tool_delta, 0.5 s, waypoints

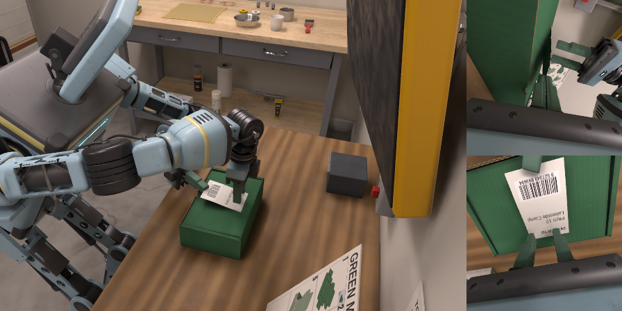R 34 693 761, -2 100 -1, 28 1 96, 30. L -62 706 799, 73 12 -67, 13 -99 -4, 0. Base. Camera 803, 2 60 80, 100 -3 0

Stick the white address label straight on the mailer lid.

R500502529500500500500 L499500500500500500500 B500500500
